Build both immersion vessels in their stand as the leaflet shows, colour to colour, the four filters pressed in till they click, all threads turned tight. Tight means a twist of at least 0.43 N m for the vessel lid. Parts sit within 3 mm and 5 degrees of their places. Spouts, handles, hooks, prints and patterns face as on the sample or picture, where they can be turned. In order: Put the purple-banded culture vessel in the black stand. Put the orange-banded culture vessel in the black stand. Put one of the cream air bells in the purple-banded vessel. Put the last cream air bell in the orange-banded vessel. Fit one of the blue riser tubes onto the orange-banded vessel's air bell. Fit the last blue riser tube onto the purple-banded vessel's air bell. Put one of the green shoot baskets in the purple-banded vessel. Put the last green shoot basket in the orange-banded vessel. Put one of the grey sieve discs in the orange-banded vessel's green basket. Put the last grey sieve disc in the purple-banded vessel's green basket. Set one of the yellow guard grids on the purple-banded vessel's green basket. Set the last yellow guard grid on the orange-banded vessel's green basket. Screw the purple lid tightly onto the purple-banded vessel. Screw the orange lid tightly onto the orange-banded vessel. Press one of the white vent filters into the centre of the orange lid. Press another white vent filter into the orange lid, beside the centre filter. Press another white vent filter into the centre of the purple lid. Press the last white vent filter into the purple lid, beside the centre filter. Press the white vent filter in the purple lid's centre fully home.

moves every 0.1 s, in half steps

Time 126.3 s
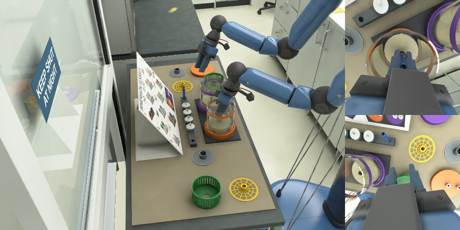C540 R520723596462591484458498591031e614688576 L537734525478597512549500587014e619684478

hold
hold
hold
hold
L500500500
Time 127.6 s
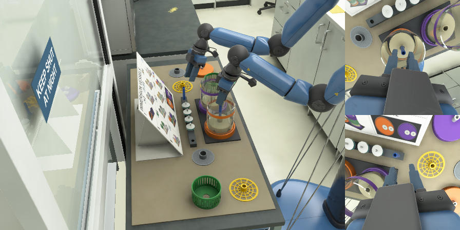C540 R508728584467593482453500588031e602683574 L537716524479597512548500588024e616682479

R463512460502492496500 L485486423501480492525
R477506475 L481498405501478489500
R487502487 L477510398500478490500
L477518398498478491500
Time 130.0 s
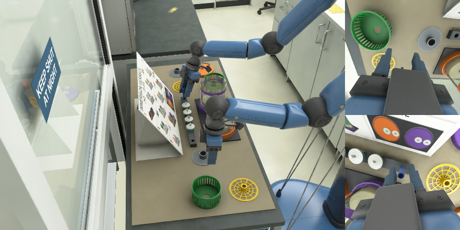C540 R501745577470594482449500586031e596679573 L522728458495600503500497600049e604678456

R502510499
R502506499
R500502500
hold
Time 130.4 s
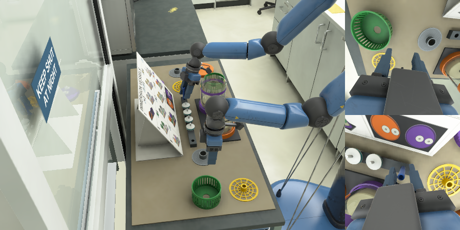C540 R501747577470594482449500586031e596679573 L522728458495600503500497600049e604678456

hold
R500500500500500500468
hold
hold
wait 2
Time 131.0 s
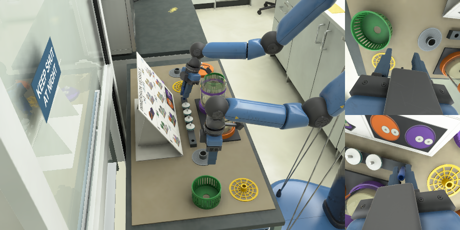C540 R501747577470594482449500586015e596679573 L522728458495600503500497600049e604678456

hold
R500492500
R500480500
R503466500
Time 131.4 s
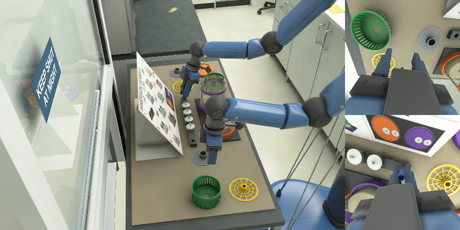C540 R501746577470594482449500586014e596679573 L522728458495600503500497600049e604678456

R503454500
R504436499500504500500
R509418498500510500500
R518408493500516497500
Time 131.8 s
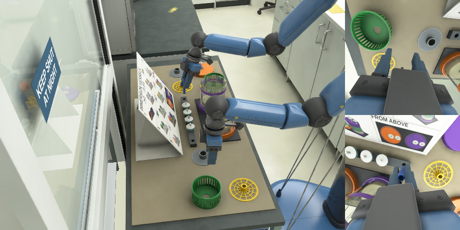C540 R502731577469594483452500588014e598681572 L522728458495600503500497600049e604678456

R528406488500520497500
R540410483500522500500
R551418480500524500500
R564430474500526497500
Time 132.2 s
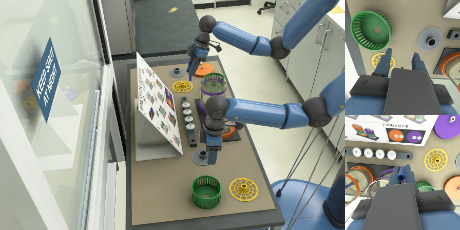C540 R510711573467594489468500595014e604684569 L522728458495600503500497600049e604678456

R575444469499526498500
R582466465500526500500
R585492465500528500500
R572514471500526500500
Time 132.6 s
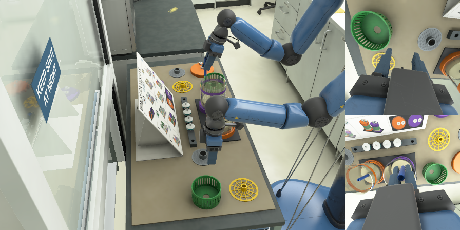C540 R527703566465594496488500599014e616690565 L522728458495600503500497600049e604678456

R546532481499520498500
R523548490497512500500
R508562497
R502566499500502500500
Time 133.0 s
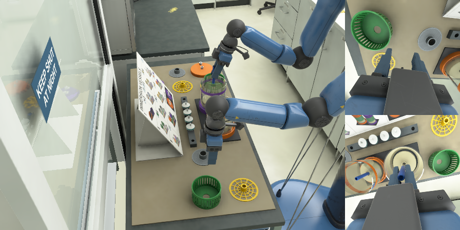C540 R534713563465594499498501600014e627693563 L522728458495600503500497600049e604678456

R500562500
R500550500
R503536500
R503520500
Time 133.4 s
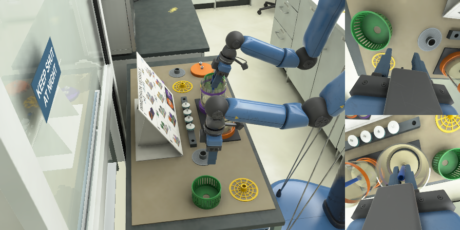C540 R534725563465594499499500600014e631694563 L522728458495600503500497600049e604678456

R500506500
hold
hold
R500506500
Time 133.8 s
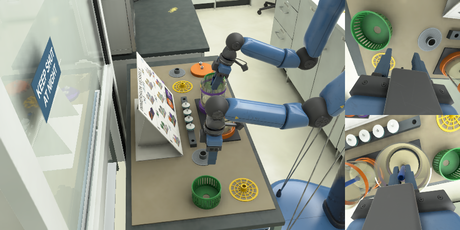C540 R534726563465594499499500600014e631694563 L522728458495600503500497600049e604678456

R500512500
R502514499
R502514499
R500518500
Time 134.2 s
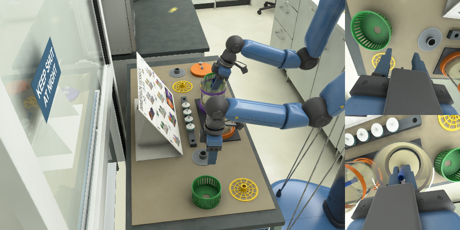C540 R534729563465594499499500600014e632694563 L522728458495600503500497600049e604678456

R501522502
R503524500
R502524499
R500520500
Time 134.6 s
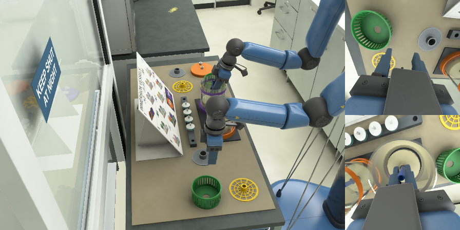C540 R534732563464593499499500600014e633694563 L522728458494600503500497600049e604678456

R500516500
R500518500
R500522500
R500526500
